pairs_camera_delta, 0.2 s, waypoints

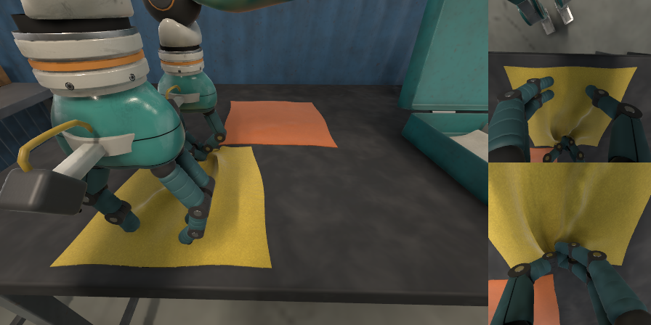R -90 -19 390, -1 79 61, -100 -4 3, 0, tips 0 -12 140, 12 -13 140, -12 -14 139. L -92 64 222, 0 80 60, -100 -3 4, 48, tips 0 33 145, 12 -32 146, -12 -32 146. Base. Head -26 37. Camera 235, 0 -80 -61

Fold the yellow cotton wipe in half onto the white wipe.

R: position x=+0 y=-2 z=-2 rotation rx=+0.0 ry=-0.3 rz=+0.4 thumb thumb_x=+0 thumb_y=+14 thumb_z=-6 index index_x=+0 index_y=-9 index_z=-6 middle middle_x=+0 middle_y=-6 middle_z=-4 | L: position x=+0 y=+1 z=+0 rotation rx=-0.1 ry=+0.0 rz=+0.0 grip=-1 thumb thumb_x=+0 thumb_y=+0 thumb_z=+0 index index_x=+0 index_y=+0 index_z=+0 middle middle_x=+0 middle_y=+0 middle_z=+0 | base forward=+0 left=+0 turn_left=+0.0 | head pan=+0.6 tilt=-0.1
